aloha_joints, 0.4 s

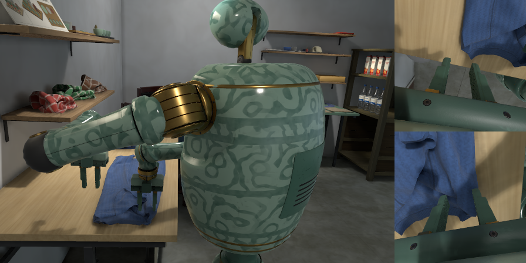R joints 48 0 -75 82 80 -115 -23, 369 60 842, 0 1 -100, -71 -71 -1, 39. L joints 67 42 -72 97 104 -110 43, 475 216 945, 1 0 -100, -70 -71 0, 32. Torso joints 391. Base. Camera -397 689 1397, 63 -73 -26, -75 -66 5
[1.161, 0.726, -1.265, 1.700, 1.823, -1.920, 0.757, 0.29, 0.841, 0.002, -1.314, 1.436, 1.398, -2.006, -0.398, 0.35, 0.391, 0.000, 0.000, 0.000]

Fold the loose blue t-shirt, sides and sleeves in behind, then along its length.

[1.161, 0.726, -1.265, 1.700, 1.823, -1.920, 0.756, 0.29, 0.817, -0.004, -1.325, 1.390, 1.334, -1.935, -0.456, 0.35, 0.391, 0.000, 0.000, -0.001]
